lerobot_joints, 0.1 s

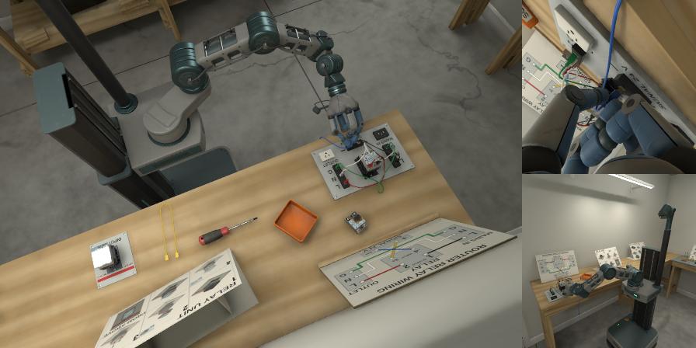R joints -29 41 65 65 66 17 -50, 625 -310 914, -7 -88 -47, 100 -6 -3, 1, tips 0 -14 159, -23 0 98, 0 6 154, 12 0 135. Torso joints 575. Base. Camera 201 -740 1996, 8 38 -92, 92 -38 -7
{"j1.pos": -29.2, "j2.pos": 41.0, "j3.pos": 65.3, "j4.pos": 64.5, "j5.pos": 66.2, "j6.pos": 16.7, "j7.pos": -50.3, "grip.pos": 1, "thumb_x.pos": 0.0, "thumb_y.pos": -13.7, "thumb_z.pos": 159.4, "index_x.pos": -22.8, "index_y.pos": 0.0, "index_z.pos": 98.0, "middle_x.pos": 0.0, "middle_y.pos": 6.3, "middle_z.pos": 153.7, "ring_x.pos": 12.1, "ring_y.pos": 0.0, "ring_z.pos": 135.2, "t1.pos": 574.9, "forward.pos": 0.0, "left.pos": 0.0, "turn_left.pos": 0.0}

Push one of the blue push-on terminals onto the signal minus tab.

{"j1.pos": -29.0, "j2.pos": 40.8, "j3.pos": 65.7, "j4.pos": 64.4, "j5.pos": 66.1, "j6.pos": 16.8, "j7.pos": -50.3, "grip.pos": 0, "thumb_x.pos": 0.0, "thumb_y.pos": -3.6, "thumb_z.pos": 155.3, "index_x.pos": -23.4, "index_y.pos": 0.0, "index_z.pos": 98.9, "middle_x.pos": 0.0, "middle_y.pos": -1.9, "middle_z.pos": 148.9, "ring_x.pos": 13.8, "ring_y.pos": 0.0, "ring_z.pos": 134.1, "t1.pos": 574.7, "forward.pos": 0.0, "left.pos": 0.0, "turn_left.pos": 0.0}
